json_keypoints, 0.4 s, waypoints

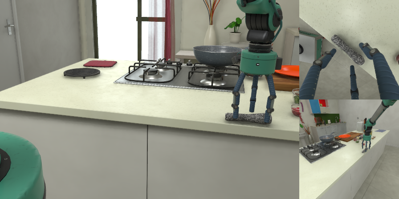R 753 391 33, 0 0 -100, 54 84 0, 90. Camera 232 -411 366, 22 93 -30, 97 -23 1
{"arm": {"points": [753.9, 391.0, 152.7, 723.7, 344.7, 32.8, 783.0, 437.2, 32.5]}}

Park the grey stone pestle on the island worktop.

{"arm": {"points": [754.1, 390.5, 134.6, 724.5, 344.5, 14.5, 783.9, 437.0, 14.8]}}
